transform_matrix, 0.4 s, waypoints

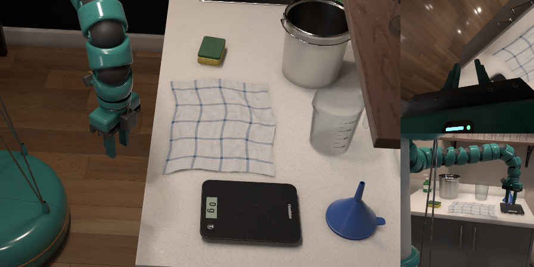R 24 -801 1059, 0 0 -100, 97 23 0, 34. Camera -555 -1633 2078, 51 51 -70, 73 -68 4
matrix: -0.234 0.972 -0.002 0.024 0.972 0.234 0.001 -0.801 0.001 -0.001 -1.000 1.059; gripper: 0.034

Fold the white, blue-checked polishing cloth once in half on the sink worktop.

matrix: 0.206 0.979 -0.002 0.096 0.979 -0.206 0.002 -0.823 0.002 -0.002 -1.000 1.047; gripper: 0.030
